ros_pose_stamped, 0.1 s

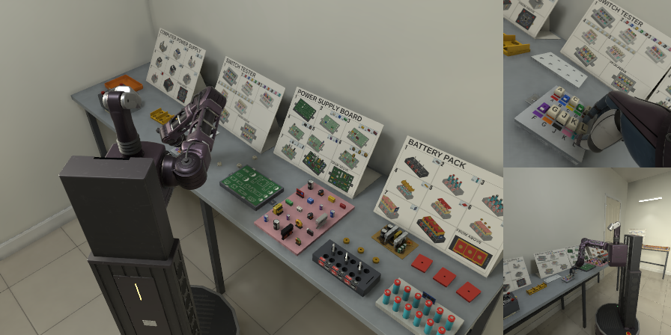R 518 -10 42, 14 14 -98, 76 -65 2, 12, tips 12 22 105, 13 56 105, 6 37 61, -8 34 55, -18 33 49. Base. Camera -971 -541 1210, 76 13 -64, 12 -99 -6
pose: {position: {x: 0.5182, y: -0.0096, z: 0.0421}, orientation: {x: -0.904, y: -0.416, z: -0.094, w: 0.035}}
gripper: {position: 0.0123}
thumb: {thumb_x: 0.0122, thumb_y: 0.0217, thumb_z: 0.1049}
index: {index_x: 0.0130, index_y: 0.0563, index_z: 0.1053}
middle: {middle_x: 0.0056, middle_y: 0.0368, middle_z: 0.0613}
ring: {ring_x: -0.0083, ring_y: 0.0338, ring_z: 0.0548}
little: {little_x: -0.0181, little_y: 0.0329, little_z: 0.0492}
base: {forward: 0.0000, left: 0.0000, turn_left: 0.000}

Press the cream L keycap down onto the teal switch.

pose: {position: {x: 0.5181, y: -0.0093, z: 0.0446}, orientation: {x: -0.904, y: -0.416, z: -0.094, w: 0.034}}
gripper: {position: 0.0126}
thumb: {thumb_x: 0.0124, thumb_y: 0.0215, thumb_z: 0.1049}
index: {index_x: 0.0128, index_y: 0.0565, index_z: 0.1053}
middle: {middle_x: 0.0056, middle_y: 0.0369, middle_z: 0.0619}
ring: {ring_x: -0.0083, ring_y: 0.0339, ring_z: 0.0555}
little: {little_x: -0.0180, little_y: 0.0329, little_z: 0.0496}
base: {forward: -0.0001, left: -0.0001, turn_left: 0.000}
